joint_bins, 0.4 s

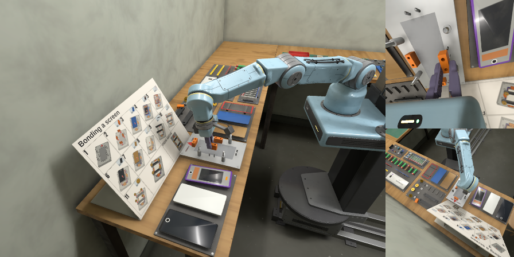R joints -34 73 -12 31 -14 102 7, 642 384 72, -17 3 -98, 19 98 -1, 13. Torso joints 530. Base. Camera 582 1012 619, 15 -79 -60, -99 -17 -3

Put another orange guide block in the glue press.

128 132 129 129 131 121 131 28 128 128 128 128
